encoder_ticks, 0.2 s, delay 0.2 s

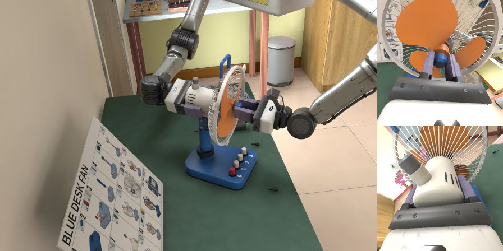R joints 38 -11 -42 56 103 -80 113, 446 216 238, -51 86 -6, 82 46 -34, 69. L joints 47 78 -99 106 -143 -51 29, 389 320 239, 51 -86 8, -85 -48 22, 27. Torso joints 465. Base. Camera 983 1041 812, -42 -72 -55, -83 55 -9
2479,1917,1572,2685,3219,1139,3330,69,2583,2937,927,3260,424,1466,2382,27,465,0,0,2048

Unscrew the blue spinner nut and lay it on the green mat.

2479,1918,1571,2686,3218,1140,3330,59,2647,2935,852,3260,443,1460,2979,0,465,0,0,2048
